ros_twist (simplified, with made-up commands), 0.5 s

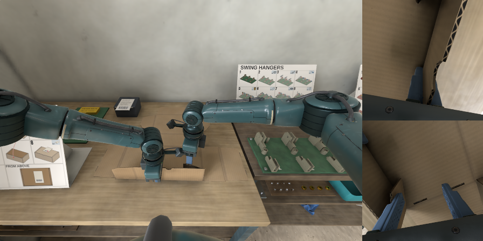R 469 -92 63, 0 0 -100, 93 -36 0, 65. L 422 41 15, 2 0 -100, -99 14 -2, 3. Base. Camera 113 -10 540, 77 -9 -63, -12 -99 0

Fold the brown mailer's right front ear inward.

right_twist: {linear: {x: -0.016, y: 0.013, z: 0.000}, angular: {x: 0.01, y: 0.00, z: 0.12}}
right_gripper: {position: 0.065}
left_twist: {linear: {x: 0.000, y: 0.000, z: 0.000}, angular: {x: 0.00, y: 0.00, z: 0.00}}
left_gripper: {position: 0.000}
cmd_vel: {linear: {x: 0.000, y: 0.000}, angular: {z: 0.000}}
